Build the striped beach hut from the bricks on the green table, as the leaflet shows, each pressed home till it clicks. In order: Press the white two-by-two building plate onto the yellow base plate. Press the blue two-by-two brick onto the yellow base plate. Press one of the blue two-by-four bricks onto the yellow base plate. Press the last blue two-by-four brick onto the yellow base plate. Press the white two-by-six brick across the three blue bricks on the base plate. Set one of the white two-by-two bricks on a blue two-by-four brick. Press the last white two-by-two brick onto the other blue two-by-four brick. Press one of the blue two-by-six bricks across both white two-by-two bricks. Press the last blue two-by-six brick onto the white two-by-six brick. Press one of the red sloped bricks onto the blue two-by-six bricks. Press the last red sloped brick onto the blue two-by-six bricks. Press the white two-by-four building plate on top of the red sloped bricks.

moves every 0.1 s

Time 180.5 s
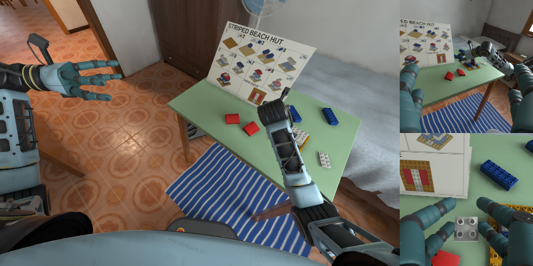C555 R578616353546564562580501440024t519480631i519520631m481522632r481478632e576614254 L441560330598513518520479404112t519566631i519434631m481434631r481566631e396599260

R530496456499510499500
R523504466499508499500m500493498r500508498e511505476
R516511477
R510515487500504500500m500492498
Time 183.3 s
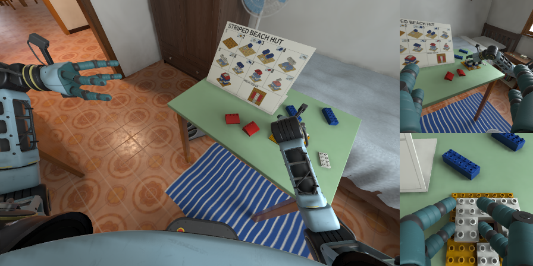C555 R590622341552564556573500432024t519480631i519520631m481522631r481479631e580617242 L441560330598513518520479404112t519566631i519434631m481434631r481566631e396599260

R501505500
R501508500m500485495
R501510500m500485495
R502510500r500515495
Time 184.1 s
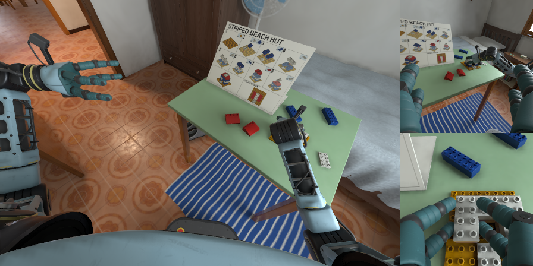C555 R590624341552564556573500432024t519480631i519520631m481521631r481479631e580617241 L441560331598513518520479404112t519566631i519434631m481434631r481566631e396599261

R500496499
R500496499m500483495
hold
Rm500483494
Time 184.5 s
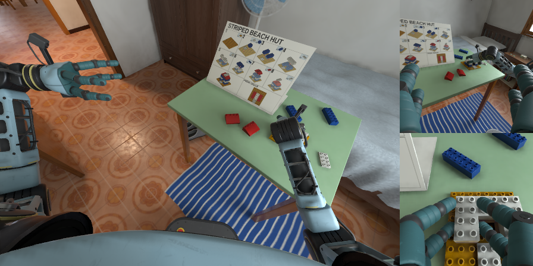C555 R590623341552564556574500432024t519480631i519520631m481521632r481479631e580617241 L441560330598513518520479404112t519566631i519434631m481434631r481566631e396599260

Rr500517495
hold
Rm500482494
Rt500490500i500509500m500492495r500507496
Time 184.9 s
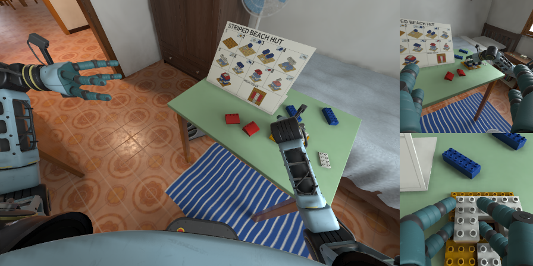C555 R590623341552564556574500432024t519480631i519520631m481521632r481479632e580617241 L441560330598513518520479404112t519566631i519434631m481434631r481566631e396599260

Rm500494496r500506496
Ri500508500m500496496r500504497
Rm500497497r500503498
Rm500498498r500502499
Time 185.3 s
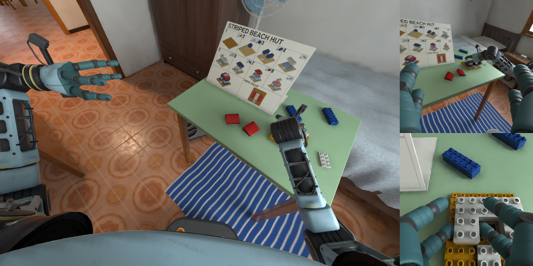C555 R590623341552564556574500432042t519470631i519529631m481522629r481478630e580617241 L441560330598513518520479404112t519566631i519434631m481434631r481566631e396599260

Rm500499499r500500499
Rm500500499r500499500
Rm500501501r500498500
Rm500502501r500497500
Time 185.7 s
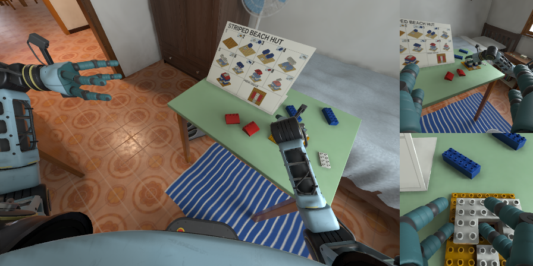C555 R590623341552564556574500432043t519470631i519529631m481523629r481476630e580617241 L441560330598513518520479404112t519566631i519434631m481434631r481566631e396599260

Rm500504502r500496501
Rm500505502r500495501
Rm500505501
hold
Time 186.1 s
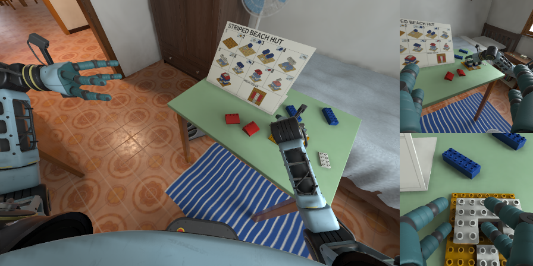C555 R590623341552564556574500432043t519470631i519529631m481528631r481472630e580617241 L441560330598513518520479404112t519566631i519434631m481434631r481566631e396599260

hold
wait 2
R501493499e504498504
R501486499
R501481499
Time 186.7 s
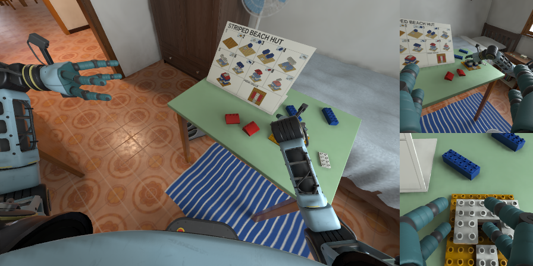C555 R590621341552564556574500432043t519470631i519529631m481530631r481471631e581616242 L441560330598513518520479404112t519566631i519434631m481434631r481566631e396599260

R500481499
R500486499
hold
hold
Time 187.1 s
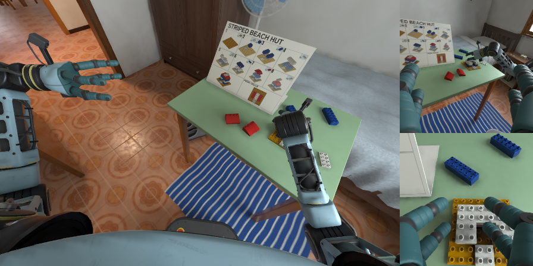C555 R590616340552564556574500432043t519470631i519529631m481530631r481471631e581616244 L441560330598513518520479404112t519566631i519434631m481434631r481566631e396599260

hold
hold
R500500498500501500500t500512500i500488500m500489500r500511500
R499500497
R498500497500502500500t500512500i500488500m500488500r500511500
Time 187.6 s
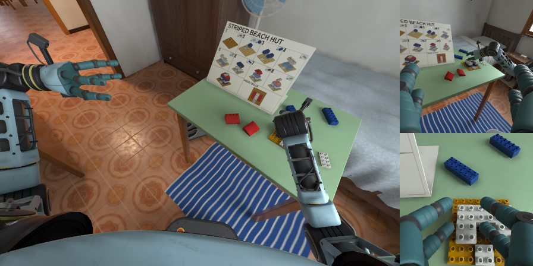C555 R589616340552564556573500432027t519479631i519522631m481523631r481478631e581616244 L441560330598513518520479404112t519566631i519434631m481434631r481566631e396599260

R498500497500502500500t500511500i500488500m500488500r500511500
Rt500505500i500495500r500509500
R499501498t500505500i500495500m500495500r500504500
R500505499t500501500i500498500m500499500r500499500
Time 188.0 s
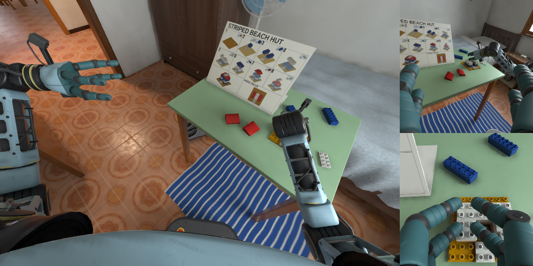C555 R589616340553564555572500430010t519487631i519513631m481513631r481487631e580616245 L441560330598513518520479404112t519566631i519434631m481434631r481566631e396599260

R500509499t500506498i500492497m500494498r500506498
R501512500t500501500i500498500m500498500r500502500
R502512500t500504498i500494498m500494498r500506498
R503509501t500499501i500502501m500501501r500500501
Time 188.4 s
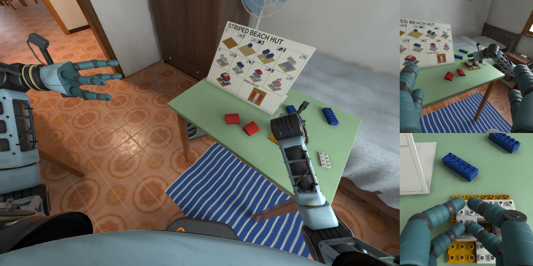C555 R589619340553564555572500430002t519491631i519509630m481509630r481490630e580616243 L441560330598513518520479404112t519566631i519434631m481434631r481566631e396599260

R503508501
R502507500t500498501m500502502r500499502
R501507499
Rm500503502
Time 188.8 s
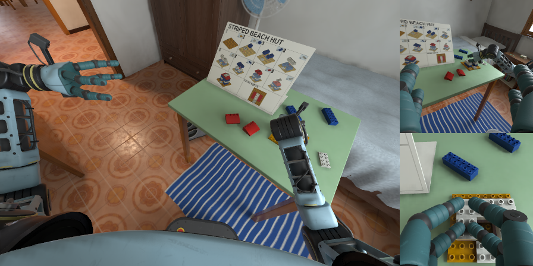C555 R589619340553564555572500430004t519490631i519510631m481509630r481490631e580617244 L441560331598512518520479404112t519566631i519434631m481434631r481566631e396599261

R502506501
R502501500
R501495499m500503502r500498501e503498503
R501491499m500503502
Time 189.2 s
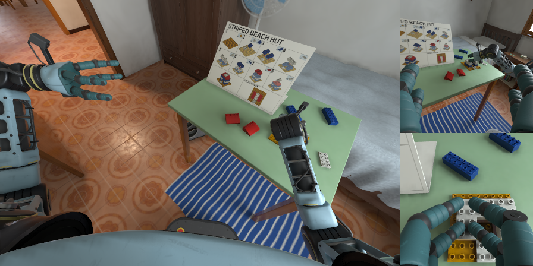C555 R589619340553565555572500430004t519490631i519510631m481510631r481490631e580616244 L441560331598513518520479404112t519566631i519434631m481434631r481566631e396599260

R501489499r500498501
R500491498m500500499r500499500
Rm500499499r500500499
Rr500501499
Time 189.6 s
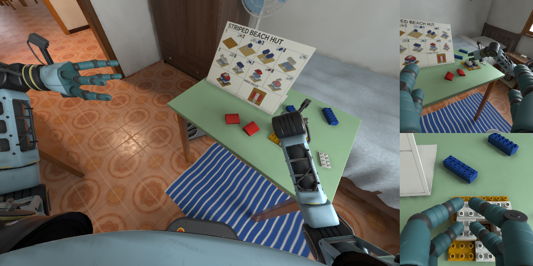C555 R589616340553564555572500430004t519490631i519510631m481511632r481489632e580616244 L441560330598513518520479404112t519566631i519434631m481434631r481566631e396599260

hold
hold
R503498502500498500500t500488500i500512500m500511500r500488500
R506496505500496500500t500478500i500524500m500523500r500477500
R512493512500491501500t500479500
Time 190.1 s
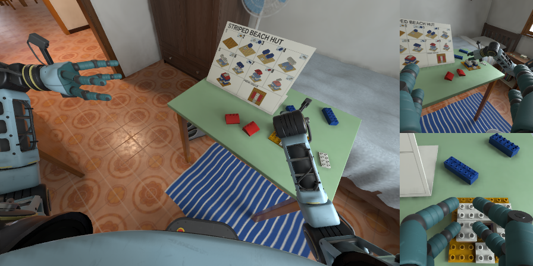C555 R589616340552564556573500432024t519479631i519520631m481520632r481480631e581616245 L441560330598513518520479404112t519566631i519434631m481434631r481566631e396599260

R517491518500486501500
R521490524500481501500
R524491527500478500500r500497500
R526493529500476500500t500499500e528485506
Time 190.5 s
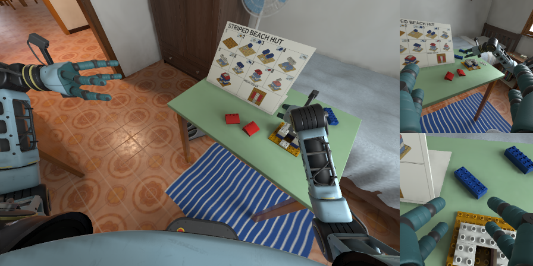C555 R594613347542565563583500444051t519467631i519534631m481533632r481467631e586613247 L441560330598513518520479404112t519566631i519434631m481434631r481566631e396599260

R527496530500476501500e528483507
R528499530500476501500
R527503530500476501500
R527508530500476500500
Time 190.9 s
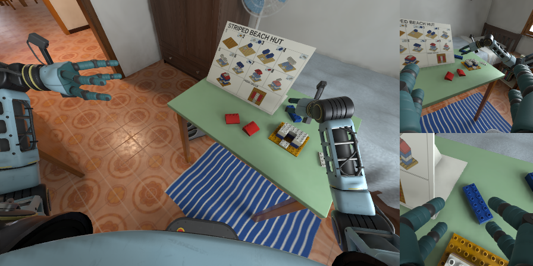C555 R603613359520566572596500473052t519466631i519534631m481534631r481466631e595607249 L441560330598513518520479404112t519566631i519434631m481434631r481566631e396599260

R526511530500476501500
R525513528500478501500
R522513524500480501500
R517511517501485500500
